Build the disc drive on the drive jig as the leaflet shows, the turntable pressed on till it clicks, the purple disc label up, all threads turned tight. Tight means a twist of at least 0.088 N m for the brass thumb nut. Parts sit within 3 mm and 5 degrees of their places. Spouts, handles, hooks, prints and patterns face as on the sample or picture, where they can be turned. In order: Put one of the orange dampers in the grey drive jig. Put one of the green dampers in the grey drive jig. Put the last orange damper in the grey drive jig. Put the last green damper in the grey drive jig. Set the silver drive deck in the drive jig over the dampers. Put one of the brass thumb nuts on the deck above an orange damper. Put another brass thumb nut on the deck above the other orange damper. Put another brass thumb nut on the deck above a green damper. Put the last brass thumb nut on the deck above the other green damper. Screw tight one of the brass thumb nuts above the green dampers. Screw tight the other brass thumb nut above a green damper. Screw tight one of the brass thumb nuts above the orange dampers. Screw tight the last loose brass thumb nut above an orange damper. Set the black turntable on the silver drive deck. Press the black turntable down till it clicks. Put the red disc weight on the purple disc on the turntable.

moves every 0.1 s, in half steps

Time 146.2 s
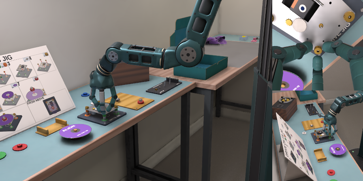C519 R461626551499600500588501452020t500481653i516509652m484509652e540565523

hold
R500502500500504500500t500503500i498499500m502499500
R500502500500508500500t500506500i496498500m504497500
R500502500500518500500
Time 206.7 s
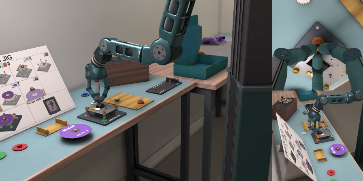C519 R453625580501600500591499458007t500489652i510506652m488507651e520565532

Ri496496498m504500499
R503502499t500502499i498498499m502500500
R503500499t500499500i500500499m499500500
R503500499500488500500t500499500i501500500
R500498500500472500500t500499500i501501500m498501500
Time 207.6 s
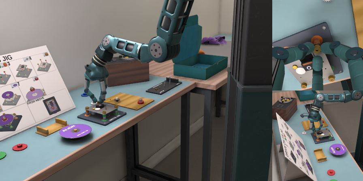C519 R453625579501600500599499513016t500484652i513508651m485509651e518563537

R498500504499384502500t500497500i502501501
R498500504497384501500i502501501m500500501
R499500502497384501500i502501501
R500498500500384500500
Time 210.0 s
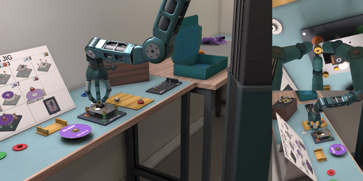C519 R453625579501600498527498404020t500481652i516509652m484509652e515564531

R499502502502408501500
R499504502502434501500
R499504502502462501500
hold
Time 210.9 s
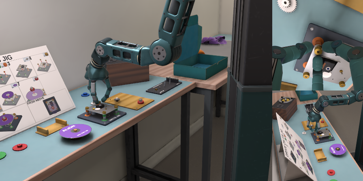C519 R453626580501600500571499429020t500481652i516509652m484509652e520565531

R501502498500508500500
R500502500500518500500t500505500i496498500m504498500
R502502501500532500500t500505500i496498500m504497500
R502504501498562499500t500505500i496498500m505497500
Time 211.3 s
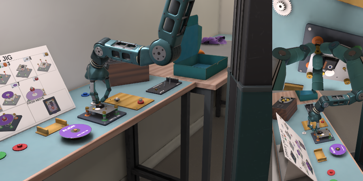C519 R453625579500600500558500419011t500487653i512507653m487508653e519565530

R500504500499592497500t500499500i495497500m505497500
R500504500501610498500t500502499i499499499m501499499
R500504500503618499500t500505497i494497496m504498497
R499504502501620498500t500508497i492495495m506496496
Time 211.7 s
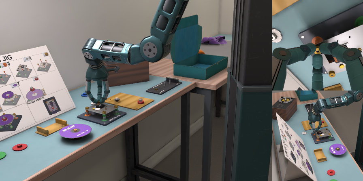C519 R453626579500600499486499401009t500488652i511506652m488507652e511562532

R497502501501620498500
R497502501501618498500
R497504501502618496500
R497504501499618497500
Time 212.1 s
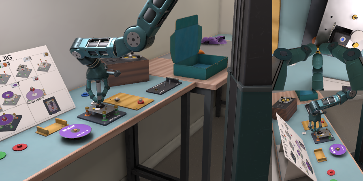C519 R453626579500600500418500443007t500489652i511506652m489506652e497554539

R499504502499620497500
R498504504501620498500
R498504504501620498500
R498504504500620500500
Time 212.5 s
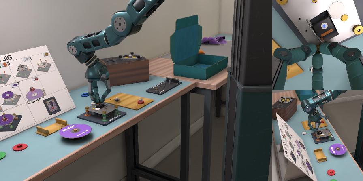C519 R453626579501600500401501512007t500489653i511506652m489506652e487542550

R498502504500620500500
R498504504500618500500
R500504504500620500500
R500504504500620500500
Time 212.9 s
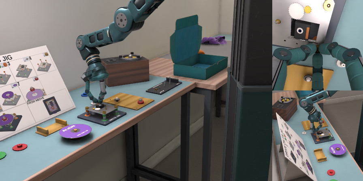C519 R453625579501600500451501587006t500489653i510506652m490506652e489540557

R500504504500620500500
R500504504502620501500i494495496m504498498
R501504503502620501500i494495496
R501504503502620501500i495495497
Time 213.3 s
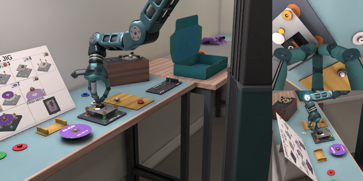C519 R453625579502600500531500595004t500489652i508504651m490506651e502551553

R503506503501618503500i496496498
R502506501502620501500i498497499
R502506501502620501500i498497499
R502506501500620500500i496498498m505497498
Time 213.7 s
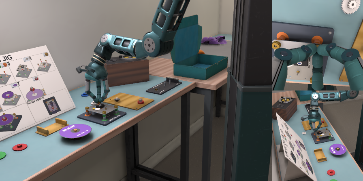C519 R453625580501600500591499542002t500490652i507504651m491505651e514561543

R502506501502618501500
R502508501502616501500
R500508500502610501500
R499506502502578501500
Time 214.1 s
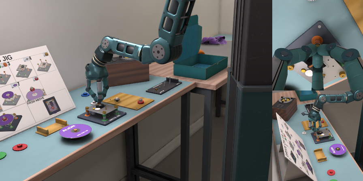C519 R453625579501600499596499474002t500490652i507504651m491505651e520565533

R499506502502538501500
hold
hold
hold
R499504502501498498500t500501499i498499499m502499499
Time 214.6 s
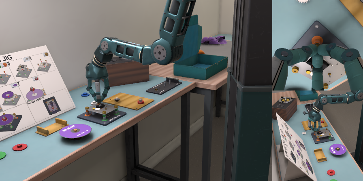C519 R453625579500600499591499458001t500491652i507504651m491505651e521565532

R499502502501484498500t500496500i503502500m498501500
R499500502500464500500t500491501i508505501m493504501
R499500502500432500500t500491502i509505502m492504502
R500500500500404500500t500493501m492504502
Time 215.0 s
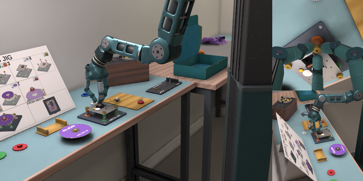C519 R453625580501600499599499490017t500483653i514508652m486508652e520565534

R500500500499388502500t500497500m497502501
R499498502499386502500t500499500
R498498504499384502500
R497500503499384502500
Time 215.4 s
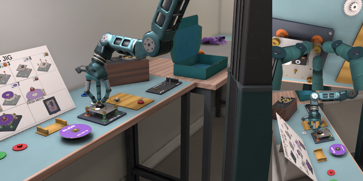C519 R453625580501600500576499565021t500481653i516509653m483510653e514560543

R499500502498384499500
R500500500498384499500
R500498500498386499500
R500500500498386499500
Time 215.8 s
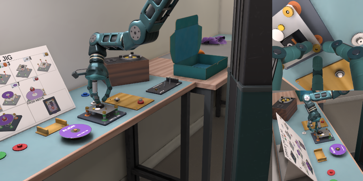C519 R453625580501600500516500599021t500481653i516509653m483510653e502551553

R498498499499386502500
R498500499499386502500
R499500497498384499500
R499498497498384499500
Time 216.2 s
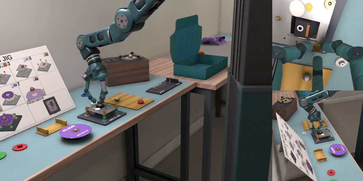C519 R453625580501600499431501573021t500481653i516509653m483510653e490541557

R499498497500386500500
R501500498500386500500
R501500498500384500500
R500500500500384500500
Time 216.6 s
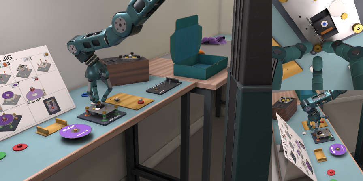C519 R453625580500600499401500511021t500481653i516509653m483510653e487543550

R501502498500386500500
R501502498500386500500
R501500498500386500500
R503500499500384500500
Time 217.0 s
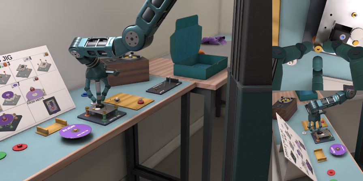C519 R453625580501600499430500429021t500481653i516509653m483510653e496554539

R503500499500384500500
R503500499500386500500
R501500498499386502500
R502502501499386502500
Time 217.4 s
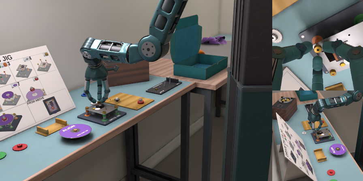C519 R453625579501600499504499400021t500481653i516509653m483510653e510562533

R502500501499388502500
R500500500499392502500
R499502502501414503500
R501504503502442501500
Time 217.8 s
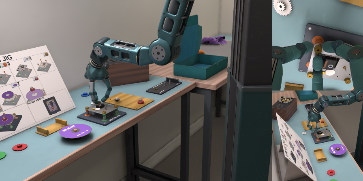C519 R453625579501600499561499421021t500481653i516509653m483510653e519565530

R501504503502472501500
R500502500500490500500
hold
hold
R500502500500502500500t500503500i498499500m502499500
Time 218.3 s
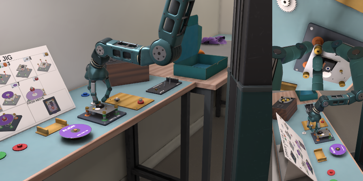C519 R453626580501600500571499429021t500481653i516509653m483510653e520565530

R502502501500508500500t500506500i496497500m505497500
R500502500500518500500
R500500500500532500500t500506500i495497500m500500499
R500502500500562500500t500506500i495497500m500500499
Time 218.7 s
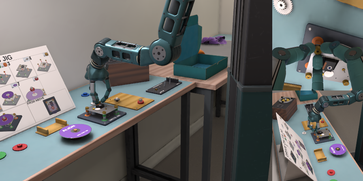C519 R453626579501600499562499421013t500487653i512507653m485508653e519565530

R500502500501592498500t500501499i499499499m502499499
R500502500501610498500t500504497i495497496m507496497
R498502499501616498500t500506496i493496495m509495496
R498500499501618498500
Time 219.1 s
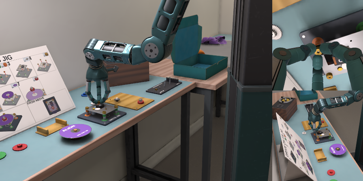C519 R453626580501600499496499400010t500488652i511506652m487507652e511562532

R498500499501618498500m507496497
R498500499501618498500
R497500501501618498500
R497500501500618500500
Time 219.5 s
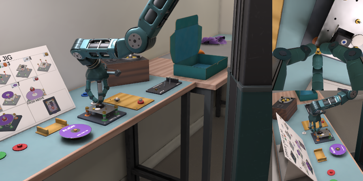C519 R453626579501600500431500428009t500489652i511507652m488507652e497554539

R497502501500618500500
R497502501500618500500
R497502503500618500500
R497502503500618500500
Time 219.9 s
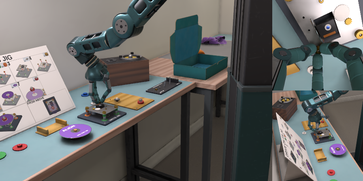C519 R453626579501600501401501512008t500489652i511506651m489507652e487543549

R498502504499620502500
R498502504499620502500i495496498m505498498
R498502504499620502500i494495498
R498502504499620502500i494495497
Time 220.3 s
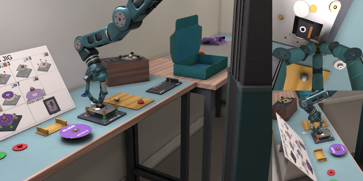C519 R453626579502600500442501581008t500488652i511506652m489506652e489540557

R500502504499620502500i494495497
R500502504501620503500i494494497
R498504504501620503500i493494496m503499498
R499504502501620503500t501505498i494494496
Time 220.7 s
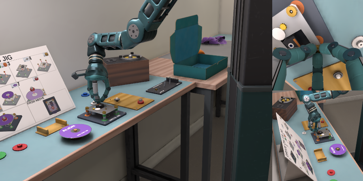C519 R453626579502600500520500598006t500489652i510506652m490506651e502551553

R501504503501620503500t501505498i495494496m502499499
R501504503502620501500t501505498i495494496
R501504503502622501500t501505498i495494497
R502504501502620501500t501505498i496495497
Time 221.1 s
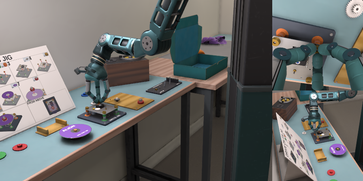C519 R453626579502600499586498551006t500488652i509505651m489506651e513560543

R502504501504620502500t501505498i497495498
R502504501504616502500i497495498
R502504501504610502500i498495498
R500504500503578503500i498495498
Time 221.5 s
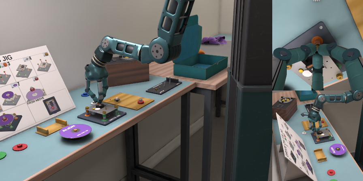C519 R453626580502600499596498473005t500489652i508504651m489506651e520565533

R500504500501536503500t501506497i499496499
Rt501506497i499496499m503498499
Rt501506497i498496498m503497498
R499504502502500501500t500504498m506497497
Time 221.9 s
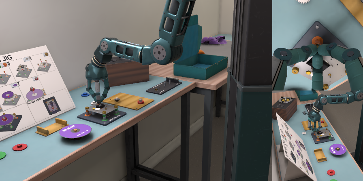C519 R453626580501600499591499458004t500491651i508504650m489506652e521565532

R500502500t500501499i498499499m504498498
R500500500t500496500i503502501m499500500
R499500502500488500500t500492501i507504502m495503501
R499498502500472500500t500492501i508505502m493504501
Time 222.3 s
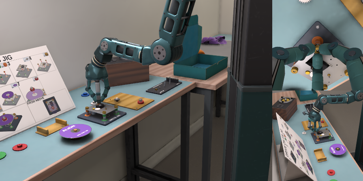C519 R453626580501600499593499463012t500485652i512507651m488507651e521565532

R502498501500442500500i507504502m493504502
R502498501500412500500m497502501
R499498502500392500500i501501500
R497498501499386502500
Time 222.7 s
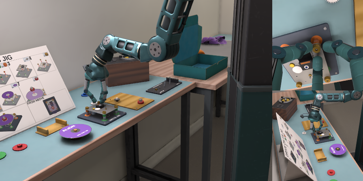C519 R453625579501600500597499523021t500481652i516509653m483510653e518563537

R497500501497384501500
R499500502497384501500
R499498502497384501500
R499498502500384500500
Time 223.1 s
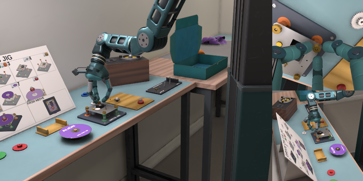C519 R453625580501600500558500581021t500481652i516509652m483510653e509557548

R498500499500384500500
R498500499498386499500
R498500499498386499500
R500498500500386500500
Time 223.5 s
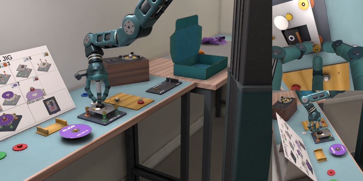C519 R453625580501600500472500596021t500481652i516509652m483510653e496546556

R501500498499384502500
R499500497498386499500
R499498497498386499500
R498498499500386500500
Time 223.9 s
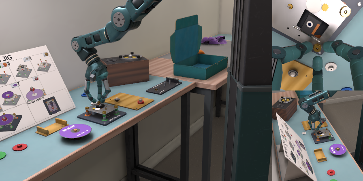C519 R453625580500600499411501546021t500481652i516509652m483510653e486539555

R500500500500386500500
R500500500500384500500
R501500498500384500500
R501500498500386500500
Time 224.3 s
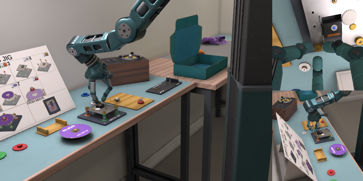C519 R453625580500600499405500467021t500481652i516509652m483510653e490548545

R501500498500386500500
R503502499500384500500
R503502499500384500500
R503500499500386500500
